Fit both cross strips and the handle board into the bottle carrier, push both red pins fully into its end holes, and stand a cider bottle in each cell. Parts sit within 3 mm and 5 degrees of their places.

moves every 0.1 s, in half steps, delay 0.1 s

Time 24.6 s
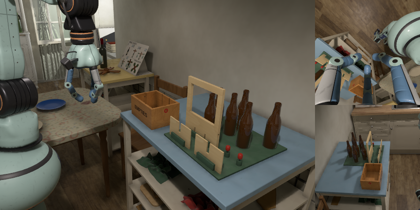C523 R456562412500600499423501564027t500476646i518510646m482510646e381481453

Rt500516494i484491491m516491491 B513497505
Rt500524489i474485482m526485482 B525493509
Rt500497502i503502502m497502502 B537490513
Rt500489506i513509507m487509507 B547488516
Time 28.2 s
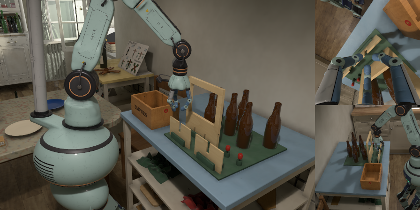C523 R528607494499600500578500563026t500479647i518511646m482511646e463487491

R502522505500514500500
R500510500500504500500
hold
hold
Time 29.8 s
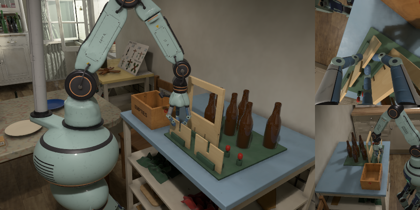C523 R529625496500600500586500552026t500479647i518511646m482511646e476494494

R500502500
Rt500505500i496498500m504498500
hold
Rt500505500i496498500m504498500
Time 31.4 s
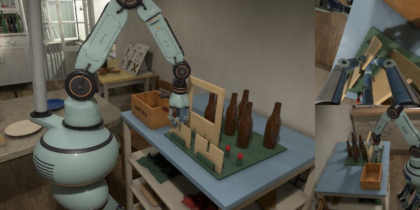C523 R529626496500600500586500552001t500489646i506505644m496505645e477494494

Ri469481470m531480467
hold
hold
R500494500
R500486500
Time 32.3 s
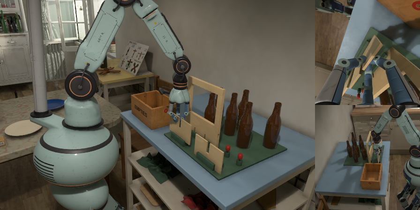C523 R529619496500600500586500551000t500489646i506505644m496505645e473492493

R488432532498528499500
R480426548497542501500
R474424563499552502500
R468428576500558500500
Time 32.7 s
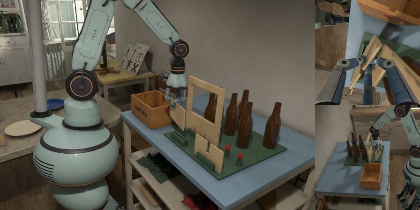C523 R526604505500600499596500527000t500489646i506505644m496505645e461487493

R466438586500560500500
R463450593500560500500
R464466600499560502500
R465476607502562501500
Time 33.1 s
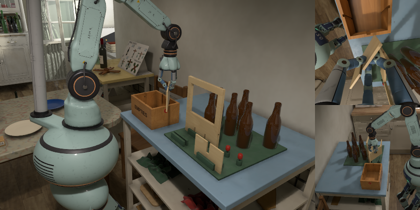C523 R518591524501600498598499482000t500489646i506505644m496505645e450484494

R464490609502562501500
R462500608502560501500
R460510609502560501500
R458516602502556501500
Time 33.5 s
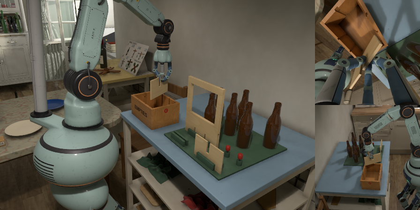C523 R510589547501600498580499440000t500489646i506505644m496505645e450485499

R462522584502548501500
R470524561502538501500
R481524537502524501500
R490520517503512499500
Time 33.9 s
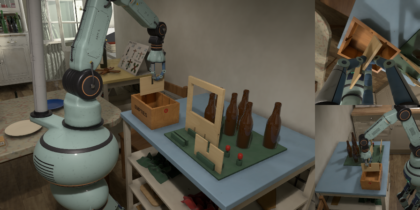C523 R502593564500600499556499417000t500489646i506505644m496505645e453488507

R498512505
R500508500502500501500
hold
R500502500
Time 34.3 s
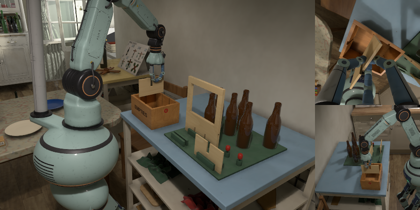C523 R501596565500600500553500415000t500489646i506505644m496505645e453488509

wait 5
R500502500
R498504499500502500500
R497506501
R497510501500502500500
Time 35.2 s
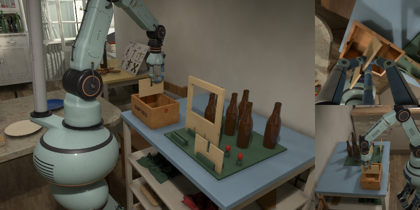C523 R501597565500600500553500415000t500489646i506505644m496505645e454488509

R499512502500504500500
R499510502
R500510500
R500510500
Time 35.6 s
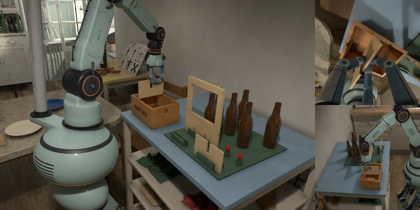C523 R501599565500600500551500414000t500489646i506505644m496505645e454489510

R500510500
R498508499
R500504500
R500502500
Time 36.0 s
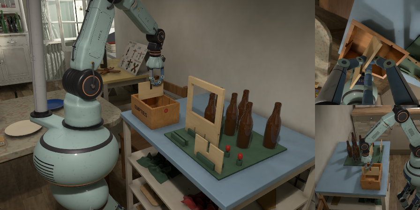C523 R501601565500600500551500414000t500489646i506505644m496505645e455489510

hold
hold
hold
R500508500
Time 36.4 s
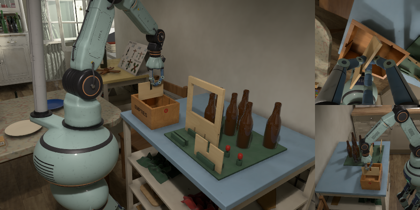C523 R501601565500600500551500414000t500489646i506505644m496505645e455490511

R500518500
R500534500
R500548500
R500554500
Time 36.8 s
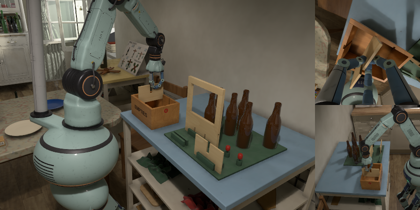C523 R501607565500600500551500414000t500489646i506505644m496505645e457491512

R498556499
R498558499
R500554500
R498544499
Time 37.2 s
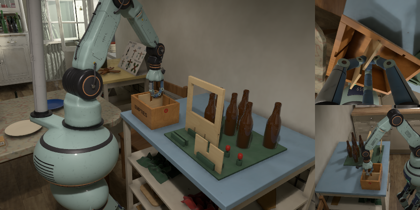C523 R501620565500600500551500414000t500489646i506505644m496505645e461495518

R498532499
R499518497
R499508497
hold
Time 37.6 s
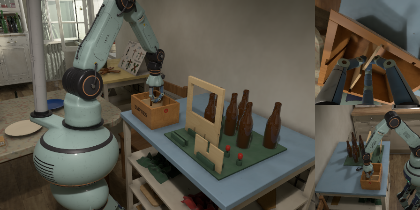C523 R501626565500600500551500414000t500489646i506505644m496505645e464498522

R498502499
Rm531479468
hold
R500500500
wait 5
Ri470481470m530479467
hold
Rt500527482i472482472m528480470
Rt500514493i487490489m514489488
Rt500499500i503500500m497500500
Rt500498500i506501500m494501500
Rt500496499i507502500m493502500
Rt500497499m494501500
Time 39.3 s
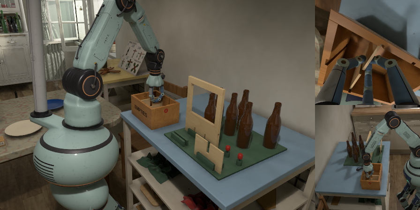C523 R501626565500600500551500414005t500487646i509506644m494506645e464498522

Rm497501501
Rt500501500i500500501m499500500
Rt500500501i500500501m497502501
Ri501501502m496501501
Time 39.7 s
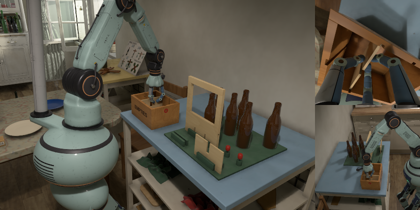C523 R501626565500600500551500414013t500485645i514507645m489507645e464498522

Rt500499501
Ri501501501
R500494500t500499500
R498486499
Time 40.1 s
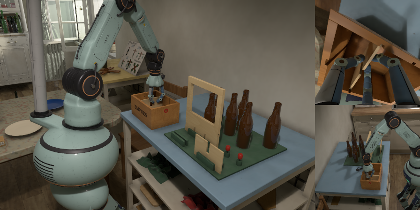C523 R501626565500600500551500414017t500484647i515508646m485508646e464498522

R499472497500502500500
R499456497t500498500i501501500m499501500
R505448485499506497500t500496500i503502500m497502500
R511452461500516491500i503502500
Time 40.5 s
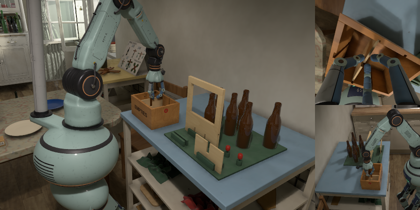C523 R501618565500600500550500413019t500482646i515509646m485509646e461495518

R518460431502528486500
R524472403504538482500
R529482386505544480500
R534488381505544478500
